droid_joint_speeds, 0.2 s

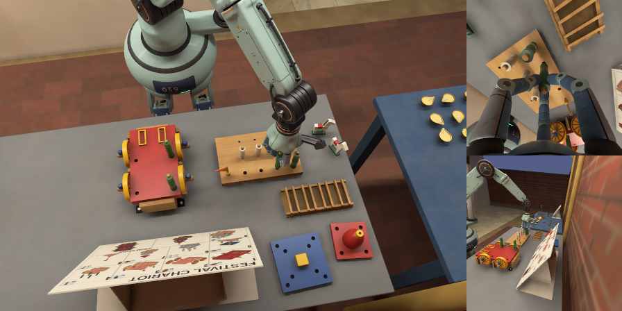R joints -32 32 94 -6 47 97, 435 285 112, 0 0 -100, 50 -87 0, 12, tips 0 -14 145, 12 7 146, -13 7 146. Torso joints 261. Base. Camera 854 90 968, -45 7 -89, 16 99 -1

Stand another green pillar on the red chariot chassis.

[0.03, -0.29, -0.08, 0.04, 0.36, -0.02, 1.00, 0.000, 0.000, 0.000, 0.000, 0.000, 0.000, 0.000, 0.000, 0.000, 0.000, 0.000, 0.000, 0.00]
